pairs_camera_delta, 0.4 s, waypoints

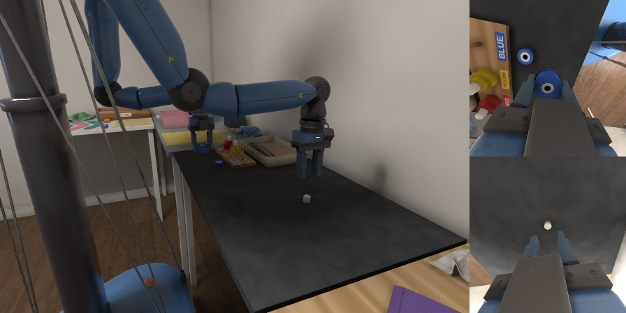R 209 44 757, 2 95 32, 94 -12 31, 38. L -129 -36 1064, 2 95 32, -94 13 -31, 51. Base. Camera 1151, -1 -95 -32

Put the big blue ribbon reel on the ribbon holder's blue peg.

R: position x=+0 y=+0 z=+0 | L: position x=+56 y=-20 z=+0 rotation rx=+0.0 ry=+0.0 rz=+0.1 grip=-6 | base forward=+0 left=+0 turn_left=+0.0
